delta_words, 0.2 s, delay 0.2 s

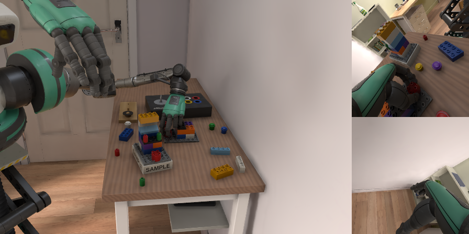R -149 152 461, 0 100 0, 85 0 -53, 96, tips 15 -12 123, 21 106 124, 4 106 125, -13 107 122, -28 104 102. L -10 511 962, -3 100 1, 22 0 98, 21, tips 18 -26 124, 30 -61 125, 7 -64 124, -10 -43 55, -22 -42 50. Base. Camera 537, 2 43 90, 100 -4 0

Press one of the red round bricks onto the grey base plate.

R right 1 L left 1 down 1 away 1 tipaway 0 open 1t499501500i498498500m499499500r500500500l501501501 B500500500
